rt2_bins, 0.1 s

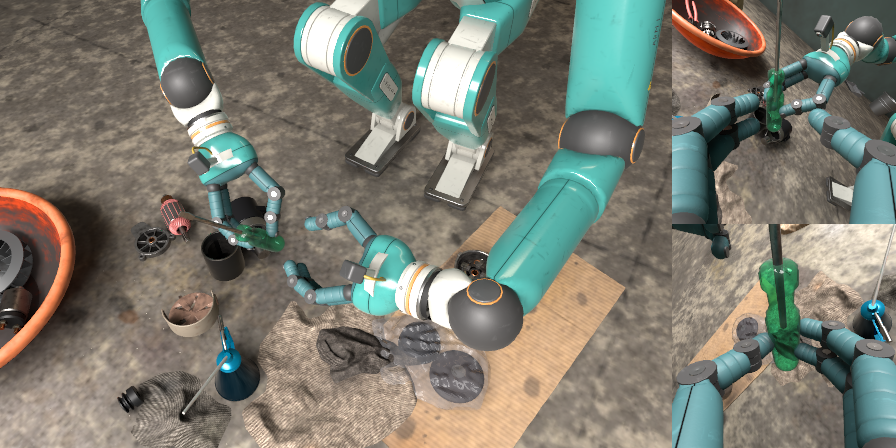R 514 -28 268, 34 71 -62, 59 -67 -44, 17, tips 0 -16 144, 12 19 146, -12 16 145. L 537 75 329, -4 -97 -25, -82 -11 56, 41, tips 0 30 145, 12 -28 146, -12 -29 146. Camera 828 325 846, -51 -36 -78, -54 84 -4

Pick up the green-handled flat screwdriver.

0 126 132 129 132 131 120 251 128 128 128 128 128 128 128 128 128 128 123 127 128 128 128 170 128 128 128 128 128 128 128 128 128
